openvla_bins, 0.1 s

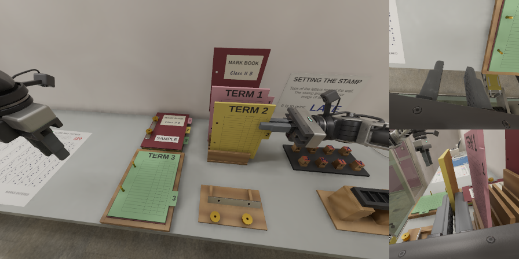R 187 -15 400, -99 -7 9, 11 -66 74, 5. L -317 51 334, 0 74 67, 96 18 -21, 32. Base. Head 4 42. Camera 427, 0 -74 -67

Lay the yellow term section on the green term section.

128 117 118 128 127 129 0 128 128 128 128 128 128 73 128 128 128 128 128
